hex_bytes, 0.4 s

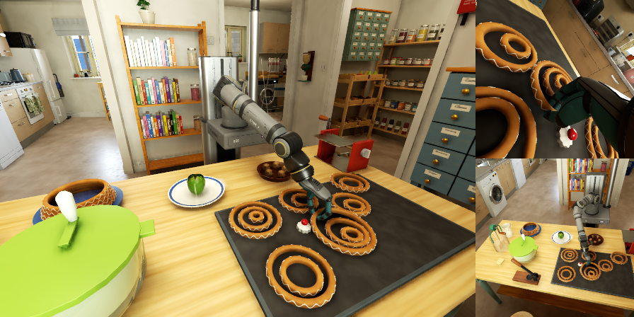R 226 399 493, 0 100 0, 74 0 -67, 8, tips 13 29 103, 17 50 104, 3 50 105. Base. Camera 433, 0 41 91, 100 1 0

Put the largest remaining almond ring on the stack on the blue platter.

7FD9E67C9800800800FFF7F47F080A8047F37FF800800800800800800
